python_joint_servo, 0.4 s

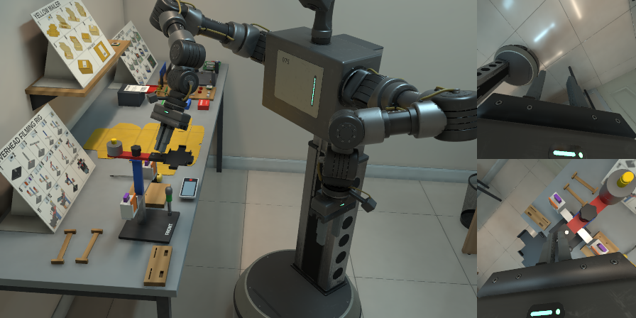R joints 114 16 -110 106 -62 -10 -18, 597 -72 305, 48 15 -86, 30 -95 0, 8. L joints 131 64 -134 117 -77 13 -130, 420 462 257, 0 0 -100, 100 4 0, 42. Torso joints 772. Base. Camera 1160 1068 1002, -52 -69 -50, -81 58 4
right.servo_j([1.992, 0.273, -1.924, 1.843, -1.075, -0.174, -0.311])
right.gripper.move(0.008)
left.servo_j([2.293, 1.115, -2.338, 2.043, -1.346, 0.221, -2.266])
left.gripper.move(0.042)
torso.move(0.772)
base.move(0.000, 0.000, 0.000)

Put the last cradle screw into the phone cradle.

right.servo_j([1.974, 0.264, -1.930, 1.843, -1.069, -0.197, -0.306])
right.gripper.move(0.000)
left.servo_j([2.293, 1.116, -2.339, 2.041, -1.346, 0.221, -2.269])
